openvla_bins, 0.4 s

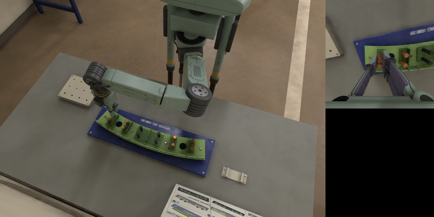R -225 5 997, 3 49 87, 84 46 -29, 13. Base. Camera 1823, -3 -50 -87

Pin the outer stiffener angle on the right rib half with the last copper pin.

128 132 135 127 125 130 18 128 128 128
